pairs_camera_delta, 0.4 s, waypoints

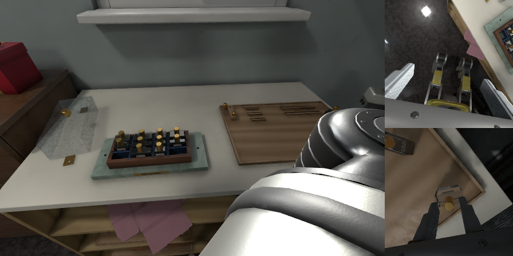R 540 1 520, 0 75 67, 91 28 -32, 34. L -299 -10 82, 0 74 67, 69 -48 53, 110. Base. Head -46 42. Camera 426, 0 -74 -67

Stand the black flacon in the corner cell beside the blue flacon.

R: position x=+1 y=+8 z=+8 rotation rx=+0.1 ry=+0.0 rz=+0.0 | L: position x=+0 y=+0 z=+0 | base forward=+0 left=+0 turn_left=+0.0 | head pan=+0.1 tilt=+0.0
